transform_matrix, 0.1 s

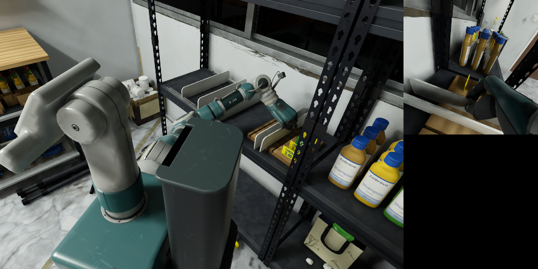R -251 -695 728, -29 -26 -92, -81 58 9, 0, tips 15 40 124, 23 54 125, 6 54 125, -10 40 60, -21 40 54. Base. Camera -159 205 1360, 23 -73 -64, -95 -32 1
matrix: -0.513 -0.809 -0.289 -0.251 -0.770 0.582 -0.262 -0.695 0.380 0.088 -0.921 0.728; gripper: 0.000; thumb: 0.015 0.040 0.124; index: 0.023 0.054 0.125; middle: 0.006 0.054 0.125; ring: -0.010 0.040 0.060; little: -0.021 0.040 0.054
base: 0.000 0.000 0.000

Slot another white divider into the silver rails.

matrix: -0.513 -0.809 -0.289 -0.251 -0.770 0.582 -0.263 -0.695 0.380 0.088 -0.921 0.769; thumb: 0.017 0.056 0.118; index: 0.022 0.046 0.122; middle: 0.006 0.047 0.122; ring: -0.010 0.041 0.057; little: -0.021 0.040 0.052
